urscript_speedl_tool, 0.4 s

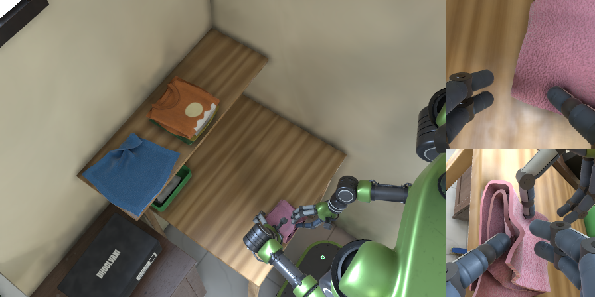R 209 1641 495, -87 47 -18, -50 -79 36, 20, tips 0 -19 146, 12 17 147, -12 20 146. L 101 1652 498, -2 75 66, 72 47 -51, 50, tips 0 34 145, 12 -33 146, -12 -33 146. Base. Camera 2493, -4 90 44, 100 4 0

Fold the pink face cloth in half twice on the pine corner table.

speedl(in_tool([0.001, -0.013, -0.001, 0.00, 0.00, 0.00]), a=5) # right
rq_move(248) # right
set_thumb([0.000, 0.017, 0.000]) # right
set_index([0.000, -0.016, 0.000]) # right
set_middle([0.000, -0.014, 0.000]) # right
speedl(in_tool([0.000, 0.000, 0.000, 0.00, 0.00, 0.00]), a=5) # left
rq_move(148) # left
set_thumb([0.000, 0.000, 0.000]) # left
set_index([0.000, 0.000, 0.000]) # left
set_middle([0.000, 0.000, 0.000]) # left
set_base([0.000, 0.000, 0.000])
